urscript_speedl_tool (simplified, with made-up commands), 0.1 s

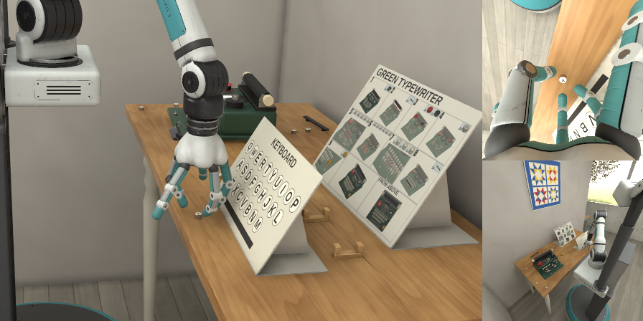R -47 549 1307, 0 100 1, 95 0 -33, 45, tips 0 -30 147, 113 -37 129, 17 24 146, -18 25 146, -113 -36 129. Base. Camera 580, 2 33 94, 100 -7 0

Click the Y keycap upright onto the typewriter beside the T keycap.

speedl(in_tool([0.004, -0.001, 0.004, 0.00, 0.00, 0.00]), a=5)
rq_move(183)
set_thumb([0.000, 0.000, 0.000])
set_index([0.000, 0.000, 0.000])
set_middle([0.000, 0.000, 0.000])
set_ring([0.000, 0.000, 0.000])
set_little([0.000, 0.000, 0.000])
set_base([0.000, 0.000, 0.00])
